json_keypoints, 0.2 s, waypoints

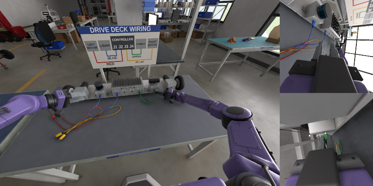R 672 -238 862, 51 86 -1, 0 -1 -100, 11. L 562 258 993, 60 -65 -46, -1 -59 81, 27. Base. Camera 130 -13 1378, 72 -12 -68, -16 -99 0
{"right": {"points": [611.0, -340.8, 862.9, 672.4, -237.6, 877.4, 672.5, -237.9, 846.7]}, "left": {"points": [490.5, 337.0, 1048.6, 561.9, 244.9, 1011.8, 562.4, 272.1, 974.0]}, "base": [0.0, 0.0, 0.000]}

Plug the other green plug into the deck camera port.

{"right": {"points": [620.1, -340.6, 862.7, 683.0, -238.3, 871.9, 683.0, -238.4, 851.9]}, "left": {"points": [492.2, 337.0, 1047.7, 563.6, 244.9, 1010.7, 564.0, 272.2, 972.9]}, "base": [0.2, 0.0, 0.000]}
